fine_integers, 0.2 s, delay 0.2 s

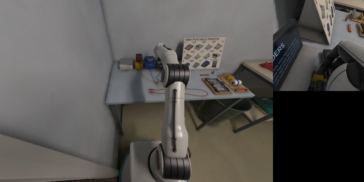R 838 -194 20, 39 4 -92, -8 -99 -8, 0, tips 20 53 152, 25 83 157, 9 64 89, -14 61 80, -32 60 72. Base. Camera 20 151 562, 68 -4 -73, -5 -100 0
83785,-19406,2050,-30152,1482,-6036,0,2007,5279,15195,2537,8326,15665,929,6396,8930,-1405,6131,7955,-3165,5992,7197,0,0,0

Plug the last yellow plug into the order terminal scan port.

84507,-19147,1849,-30188,1621,-5899,0,2708,6981,14495,2937,6326,14565,927,6398,8919,-1430,6064,7975,-3116,5995,7181,1,5,2
